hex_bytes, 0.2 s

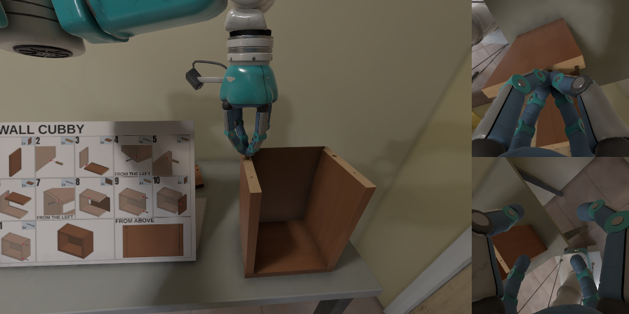R 389 39 179, -4 82 57, 6 58 -82, 70, tips 0 -42 123, 42 0 124, 0 42 123, -42 0 123. L 20 130 262, 1 100 1, -47 0 88, 0, tips 0 6 124, 6 0 123, 0 -7 124, -6 0 124. Base. Head 21 30. Camera 376, 0 50 87, 100 0 0

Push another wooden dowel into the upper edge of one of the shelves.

8008008008008008007128008008008008008008008008008008008008017FD860800800800FFF8008008008008008008008087F4800800800800800800800800
